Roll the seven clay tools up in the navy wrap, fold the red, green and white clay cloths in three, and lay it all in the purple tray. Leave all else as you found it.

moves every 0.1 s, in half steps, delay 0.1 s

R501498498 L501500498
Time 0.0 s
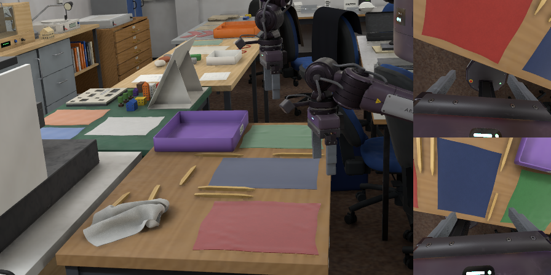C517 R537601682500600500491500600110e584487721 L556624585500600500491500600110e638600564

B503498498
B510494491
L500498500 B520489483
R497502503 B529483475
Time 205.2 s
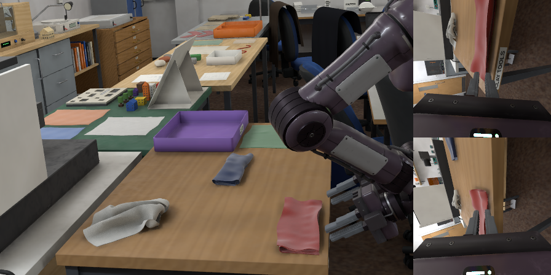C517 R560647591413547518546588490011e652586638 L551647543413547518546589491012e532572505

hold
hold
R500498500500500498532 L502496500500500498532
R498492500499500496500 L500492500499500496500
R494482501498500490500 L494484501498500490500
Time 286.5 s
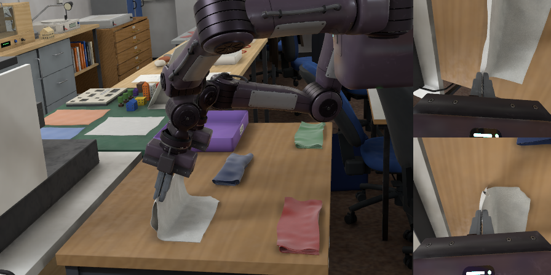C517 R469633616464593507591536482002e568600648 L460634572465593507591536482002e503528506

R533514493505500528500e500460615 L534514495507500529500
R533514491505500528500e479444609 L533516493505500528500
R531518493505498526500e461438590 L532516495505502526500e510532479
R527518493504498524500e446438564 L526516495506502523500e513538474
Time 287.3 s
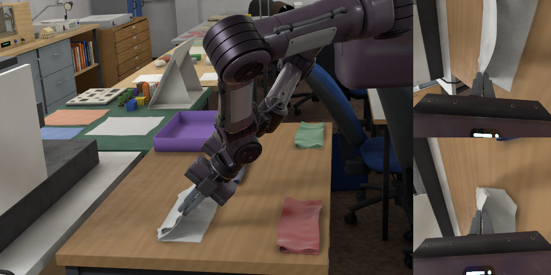C517 R481641613432572514570570486002e554578684 L472641569432572514570570486002e507539498

R526526499504500518500e456498462 L524522496504500518500e487510546
R522524498503500514500e478512462 L520522498503500514500e498530524
R520522498503500508500e497520470 L518522498503500510500e514550497
R518518496503500506500e506522477 L514518495503500508500e517552488
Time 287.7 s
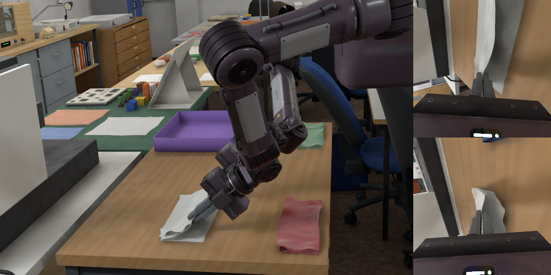C517 R486647613422561515560579488002e544577676 L478647569423562516560579488002e506546504

R514514497500502504500e508518483 L510512495e515540492
R508508497e505512489 L506508499e510522497
R504504500500500502500 L504502502502500502500e502510502
Le502506500
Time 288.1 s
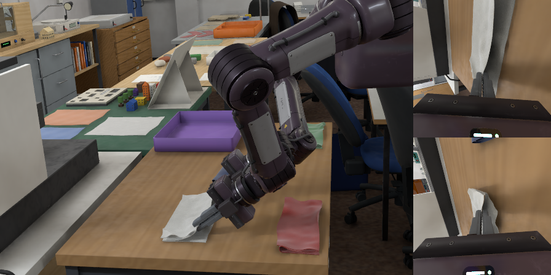C517 R488650612421559516558581488002e545579673 L479650568421559516558581489002e508551503

L502498502500500502500
R504498500 L502498500
hold
hold
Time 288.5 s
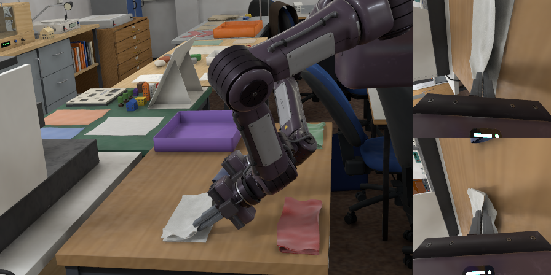C517 R488650612421559516558581489002e545579673 L479650568421559516557581489002e508551504

hold
hold
R502498498
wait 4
R504498500
R506498499 L504500500e507508489
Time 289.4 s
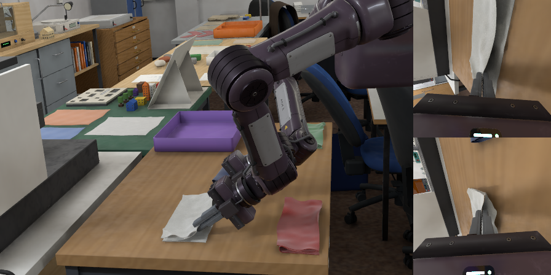C517 R488650612421559516558581489002e545579673 L479650568421559516557581489002e508551504

R510498499 L508500499e509512487
R512498497500500500505 L512498497500500500505e507510491
R514498497 L514498497e504506496
R514498497500500502506 L512500499500500500506
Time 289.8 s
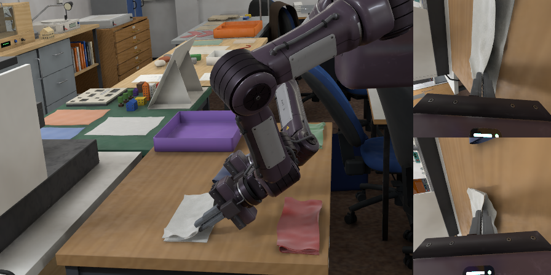C517 R490650612421559516558581489002e544580672 L481650567421559516558581489002e509553502

R510498499 L510500499
R506498499500500500503 L506498499500500500505
R504498500 L504498500e507508491
R506498499500502500503 L506498499e509510489
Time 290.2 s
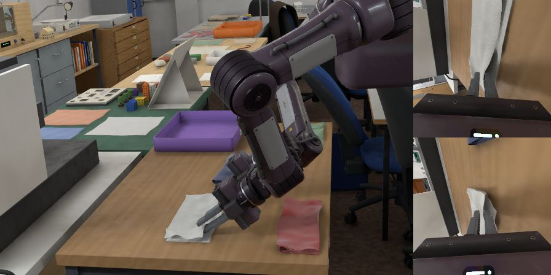C517 R491650611421559515558581489009e544580671 L482650567421559516558581489010e509554502

R510496499 L510496497e505508493
R514494499 L512494499e503504494
R516492498 L514492499e504506496
R516490494e508508497 L516490496500500500505e505506491
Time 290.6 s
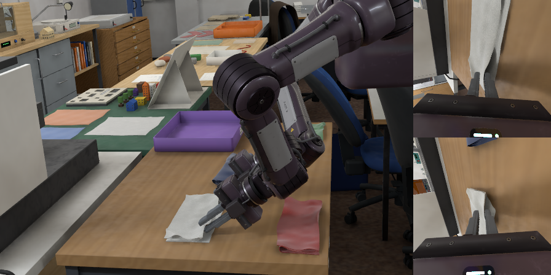C517 R493649611421559516558581488012e543580670 L483649567421559516558581489010e510555501

R520490480496498498500e559540504 L516490496e507508491
R519490486498498498500e616566512 L516490496e507510491
R515484511502500498500e614552512 L520484498498500498500e512506477
R518474514502502496500e569524509 L522474498497500492500e521500454
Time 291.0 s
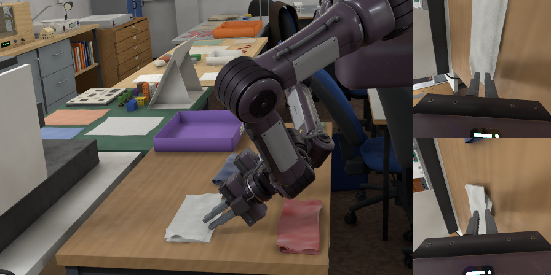C517 R496647609422561515559580488012e562590672 L487647566421560516559580489015e511556499

R512468503499500488500e533508505 L514470501499500486497e539500428
R502466500498500482500e515502507 L504470504498500482500e559506409
R496468500496500480505e507500505 L498468502496500478500e575516410
R494474501496500480500e503498508 L494472505496502480500e573526432
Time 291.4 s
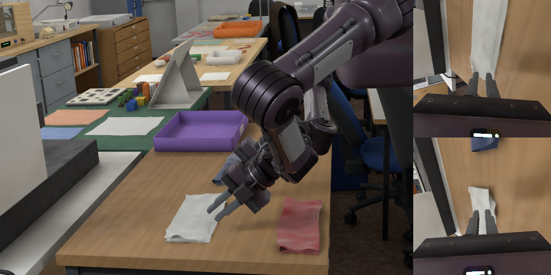C517 R498640610429568514567573487012e566591673 L489641567429569514568573487015e523558482

R492482503496500480500 L490480503496502482514e562532459
R490488503496500480500 L490486505496502480505e550544483
R488490501496500480507 L486490501496500480512e543554506
R484494502494500479500 L480496498494500479500
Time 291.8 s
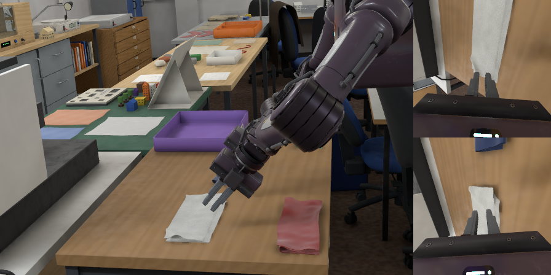C517 R495637611440579512578561485023e568591674 L487637567440579513577561485014e535567477

R482496504494500477507 L478498500493500475514
R481500508495500472500 L476500502493500473500
R475502509495500468507 L472502505493500469514
R471504509493500467500 L471504507493500467500e448516582
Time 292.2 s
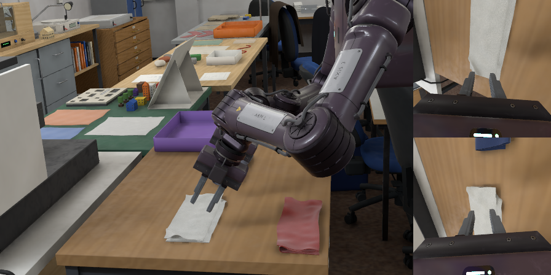C517 R491637612457590509588544483037e578599661 L481637567457590509588544483037e535579490

R471504507493500467507 L471504513492500465507e414462563
R473504507493500469500 L471500511492500465500e396418549
R473502507493500469505 L470498505491500467505e408410546
R477500506495500470500 L474500503493500471500e433428549
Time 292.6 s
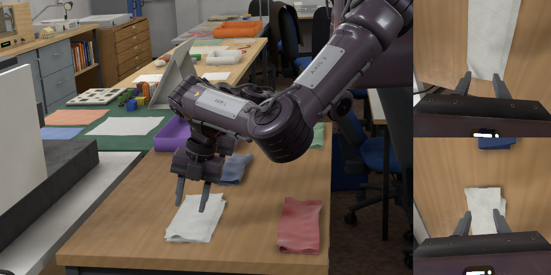C517 R484638613482598503596519481050e571601645 L475638569482598504596518481050e516566501

R480498504495500474500 L480498504495500474500e451442549
R488500503496502482500 L486496503496500482500e468460539
R494498501497500490500 L492496503497500490500e483478526
hold
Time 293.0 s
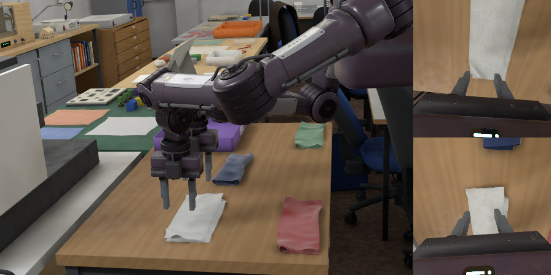C517 R479639614499600500598501480050e563599640 L470639570499600500598501481050e508557509

L502498500
hold
hold
R500500502
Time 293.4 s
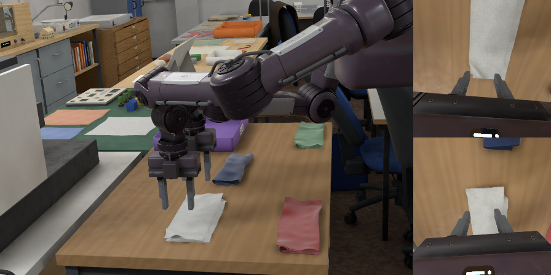C517 R479638614500600500598500481050e563599640 L470639570500600500598500481050e508557509

hold
hold
R500498502
hold
hold
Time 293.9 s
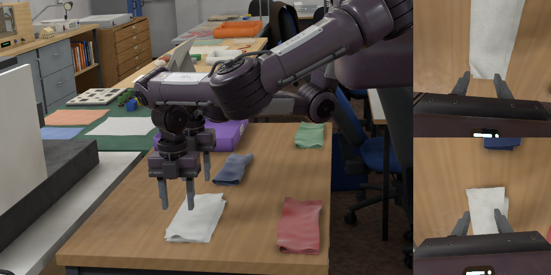C517 R479638614500600500598500481050e562599640 L470639570500600500598500481050e508557509

R502500500500500500507 L502498500500500500507
R502502500 L502500500
R500506502 L500506500500500498500e495490509
R498516502500502498500 L498516502e489486515
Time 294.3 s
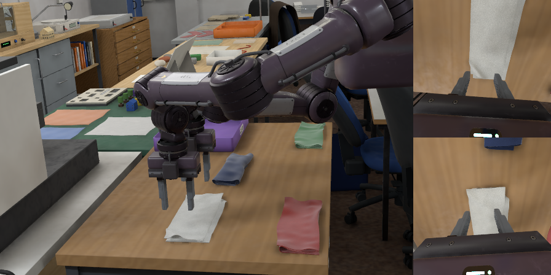C517 R479639614500600500598500481050e562599639 L470639570501600500598499481057e508556510

R494526501500502496500 L494524503500502496500e490488521
R490534501499500494500 L492534503499502494500e489490531
R490538501499500494500 L490538503499500494500e490492537
R494538501500500496500 L492534505500500496500e494496535
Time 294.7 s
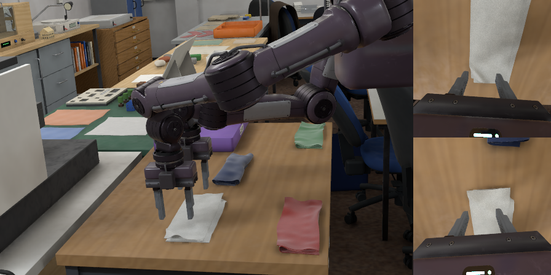C517 R476647614504600499598496480057e560598635 L468647570505600499598495480057e506554515

R494530501500500498500 L496530502e495502531
R498522500500500498500 L498522500500500498500
R500516502 L502514500
R502512502 L502512500
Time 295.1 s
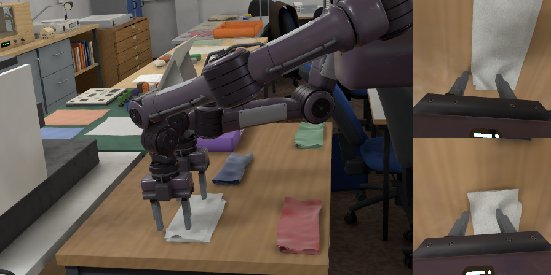C517 R475653615506600499598494480057e559597632 L467652571507600499598493480057e505555519

R502510500 L502510502
R502506500 L504508502
R502504500500500500503 L504504500498500500503
L504502498
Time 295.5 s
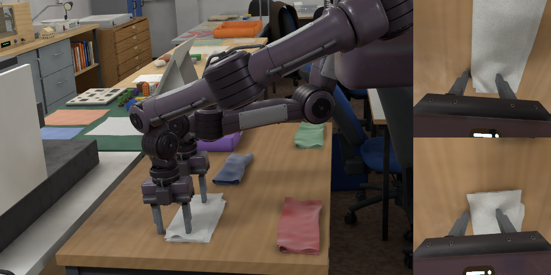C517 R475654615506600499598494480057e559597632 L467654571506600499598494480057e506555520

R504504500500500500494 L504502498500500500494
R506504499500500498500 L504502498
R506504499500500498489 L506502497500500498487
R506504499
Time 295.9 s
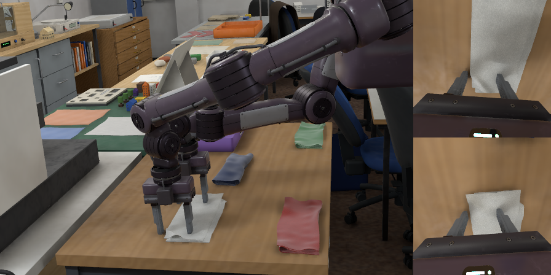C517 R475654615505600499598495480050e559597632 L467654571506600499598494480060e506556520

R512504499500500496492 L510502497500500498483
hold
R514504499500500496494 L514502497500500496493
R516504498 L514502497
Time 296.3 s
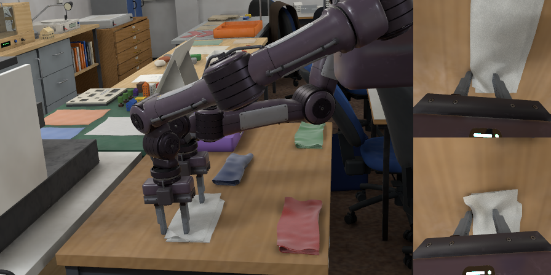C517 R476654614506600499598494480037e560598632 L467654570507600499598493480037e506556519

R514502499500500496496 L514502497498500496496
R512502499
R512502499500500496494 L512502499500500498495
R512502499 L514502499
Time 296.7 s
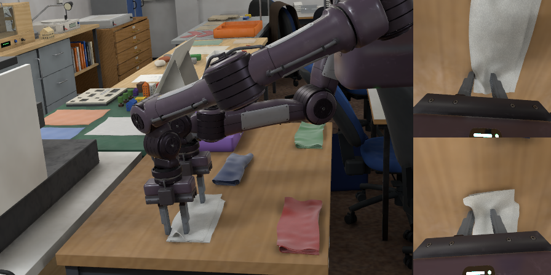C517 R478654614508600499598492480028e560598632 L469654570508600498598492480029e506556519

R510502499500500498496 L512500499500500496495
R510502499 L510500497
R510502501500500498495 L508500499500500498496
R510502501500500496500 L510500497
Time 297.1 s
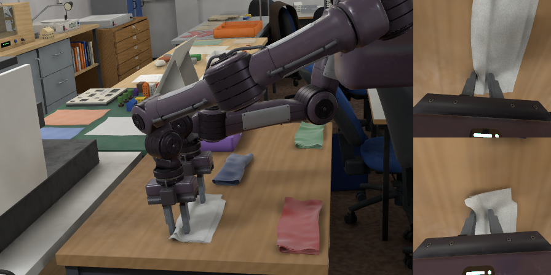C517 R479654614509600498598491480019e561598632 L470654570509600498598491480020e506556519

R508502499500500498496 L508500497500500498495
R508502499500500498500 L508500497
R508502501500500498495 L508500499500500498496
R508502501500500498500 L508500499
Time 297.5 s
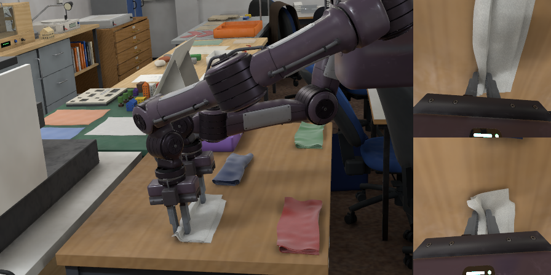C517 R480654613510599498597490480012e561598632 L472654570511599498597489480013e506556518

R508502501500500498496 L506500499500500498495
R508502499 L506500499
R508502499500500500494 L508500499500500500497
R508502501500500498494
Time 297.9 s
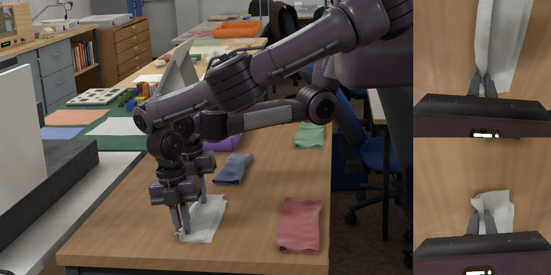C517 R481654613511599498597489480007e562598633 L472654570511599498597488480008e506556518

R508502501 L508500497
R506502501 L506500497498500498500
R506502501 L506500499
hold
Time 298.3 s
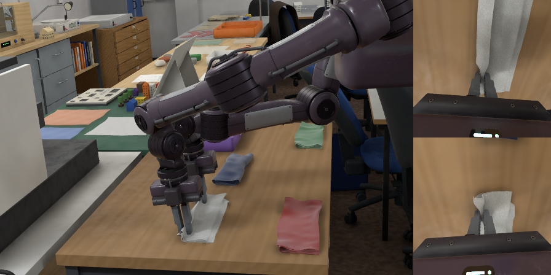C517 R482654613512599498597488480007e562599633 L473654569512599497597487480008e506556518

hold
hold
R504502502
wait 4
R504498502 L504496500
R504492502500500502500 L504490500502500502500
R504484502 L502482498502500504500
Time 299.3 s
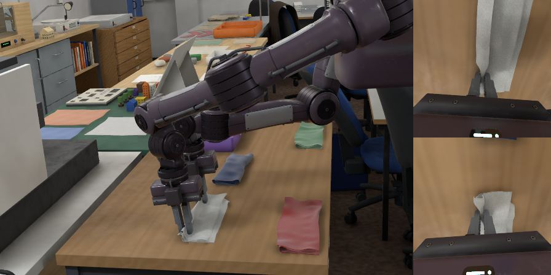C517 R482654613512599498597488480005e563599633 L474654569512599497597487480008e506556517

R504472502500500504500 L502472498501500506500
R504464502503500508500 L504464498501500508500e496478478
R504456504503500510500 L504454500501500510500e492464477
R504448502503500510490 L506448499501500512500e491456473
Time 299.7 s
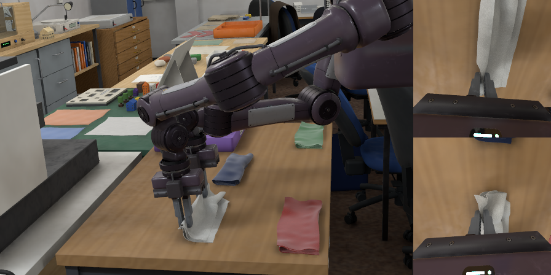C517 R483649613508600499598492480005e564599636 L474649569508600499598492480007e506554513

R506442501503500512500 L506440499503500512500e493454471
R506436501501500514500 L506436497503500514500e495450470
R506432501501500514500 L506432497501500514500e497444472
R506432501503500514500 L506430497501500514500e498444478
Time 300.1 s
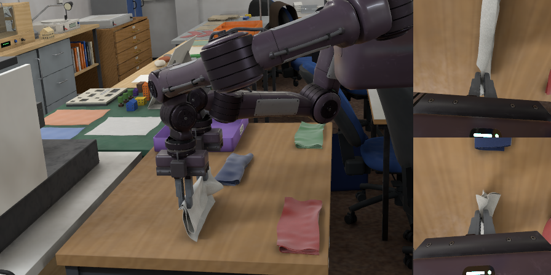C517 R484634613497600500598503480005e565599645 L475634569497600501598504480007e505540504

R504432502503500514500 L506432497501500514500e500446480
R504436502503500514500 L506436497501500512500e502446480
R504444502503500512500 L504446498503500510500e501448488
R504456502503500508500 L504458498501500508500
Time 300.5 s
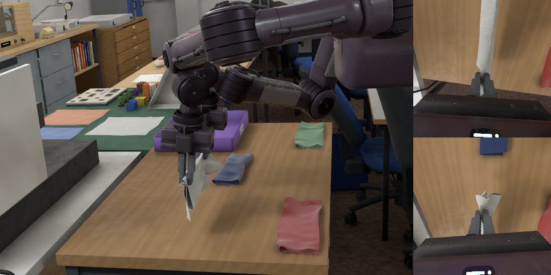C517 R485620613487599503597513481005e563597652 L476620569487599503597514480007e505528499

R502472502501502506500 L504472498501500506500
R500486502 L502486498
hold
R500498502 L500498498
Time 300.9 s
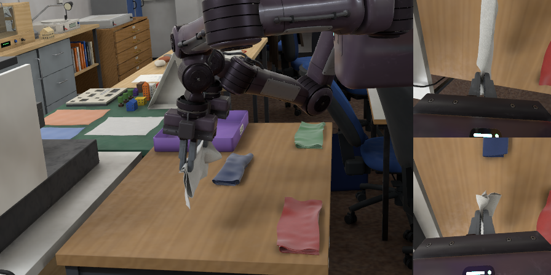C517 R485615613484599503597517480005e562597654 L476615569483599504596517480007e506526498

hold
hold
hold
hold
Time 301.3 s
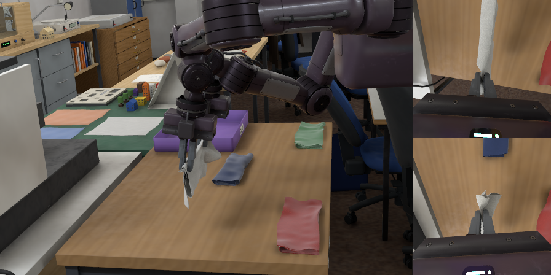C517 R485615613484599503597517480005e562597654 L476615569484599504596517480007e506526498

hold
hold
hold
hold
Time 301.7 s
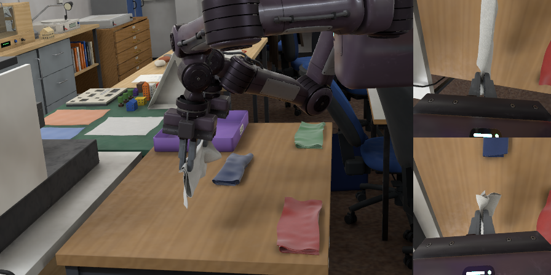C517 R485615613484599503597517480005e562597654 L476615569484599504596517480007e506526498

hold
hold
hold
hold
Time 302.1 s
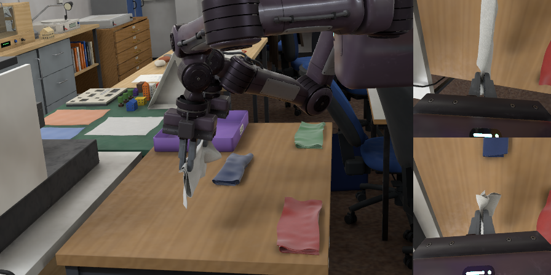C517 R485615613484599503597517480005e562597654 L476615569484599504596517480007e506526498

hold
hold
hold
hold
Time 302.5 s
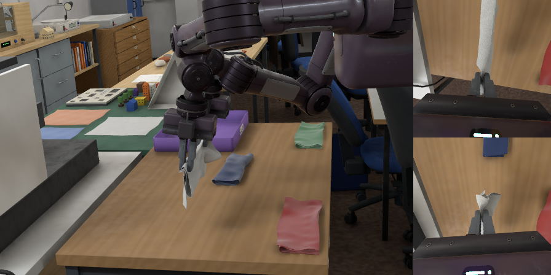C517 R485615613484599503597517480005e562597654 L476615569484599504596517480007e506526498

hold
hold
hold
hold
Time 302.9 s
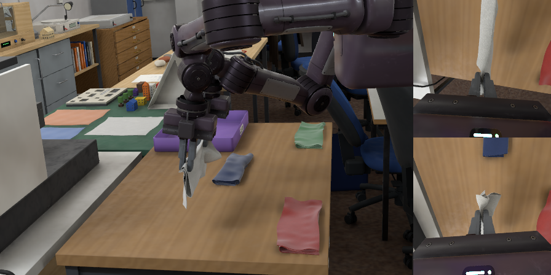C517 R485615613484599503597517480005e562597654 L476615569484599504596517480007e506526498

hold
hold
B500497499
B501491497
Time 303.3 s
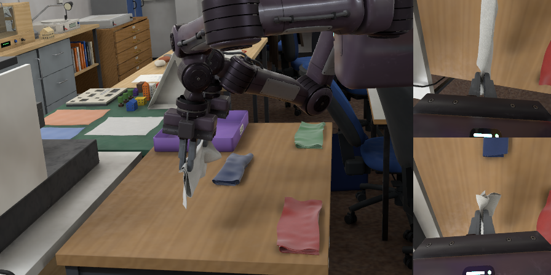C517 R485615613484599503597517480005e562597654 L476615569484599504596517480007e506526499

B501483494
B502475490
B503468487
B503461485
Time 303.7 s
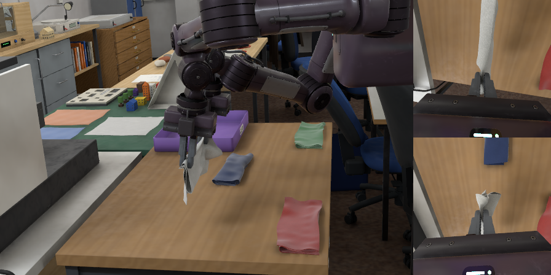C517 R486615621484599504596517478005e563597661 L476615577484599505596517478007e504526507

B503455484
B504449482
B504445479
B504441477
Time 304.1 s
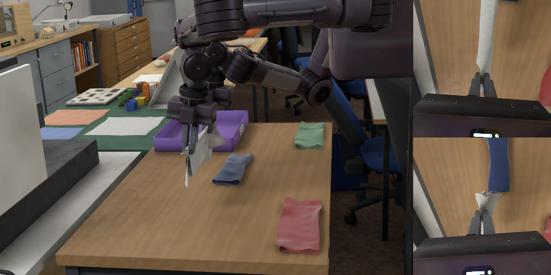C517 R488615646484599504595517473005e568597683 L477615603484599505595517473007e501526531

B504437476
B504435476
B504435476
B504435475
